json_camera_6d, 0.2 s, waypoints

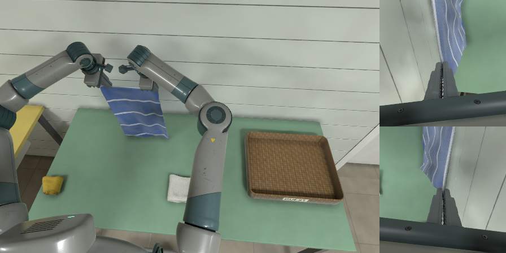R -155 -172 1070, 6 25 97, 9 -97 24, 4. L -372 -190 1088, 6 24 97, -9 97 -23, 3. Base. Camera 1228, -2 -58 -81
{"right": {"position": [-0.155, -0.172, 1.070], "rotation": [-0.994, -0.071, 0.083, 0.089, -0.967, 0.240], "gripper": 0.004}, "left": {"position": [-0.372, -0.190, 1.088], "rotation": [0.994, 0.078, -0.081, -0.095, 0.968, -0.234], "gripper": 0.003}, "base": [0.000, 0.000, 0.000]}

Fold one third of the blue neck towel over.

{"right": {"position": [-0.164, -0.108, 1.074], "rotation": [-0.993, -0.079, 0.087, 0.097, -0.968, 0.232], "gripper": 0.000}, "left": {"position": [-0.381, -0.126, 1.091], "rotation": [0.994, 0.077, -0.082, -0.094, 0.967, -0.235], "gripper": 0.000}, "base": [0.000, 0.000, -0.001]}
